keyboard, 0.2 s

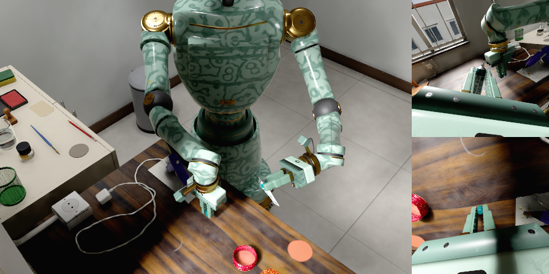R -20 1000 721, 2 100 -2, -73 3 69, 13. L 141 870 713, -91 10 -41, -31 49 81, 21. Camera 1040, -2 69 72, 100 3 0

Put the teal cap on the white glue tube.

R> d7 r43 w1 k4 q16 l3 x3 L> x2
